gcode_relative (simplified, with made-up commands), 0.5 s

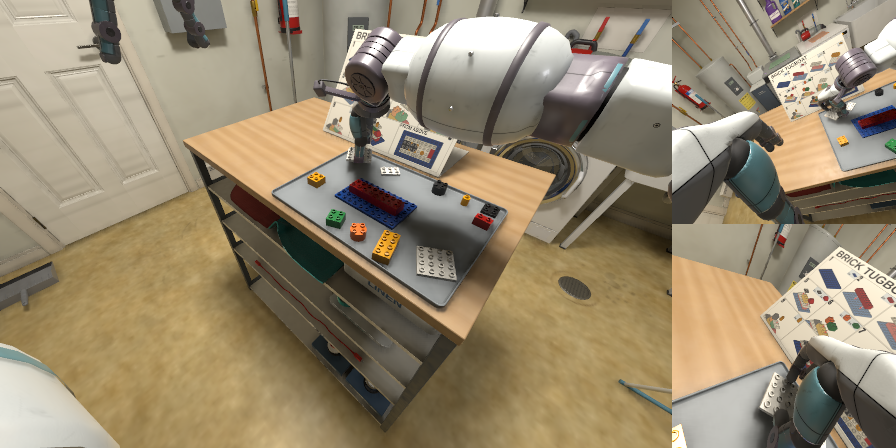R 820 274 39, 0 0 -100, 94 34 0, 28, tips 24 24 135, 24 92 136, 9 54 86. L 537 496 299, 0 0 -100, -100 0 0, 119, tips 21 14 152, 30 -130 154, 6 -130 154. Camera 254 39 362, 64 35 -69, 48 -88 0

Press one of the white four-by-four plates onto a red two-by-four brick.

T1 G91 G1 X-65.5 Y-36.6 Z13.0 A0.1 B-0.2 C-19.4 S13.5
T1 M100 (middle) 0.0 1.3 -4.9
T2 G91 G1 X-0.1 Y0.0 Z0.0
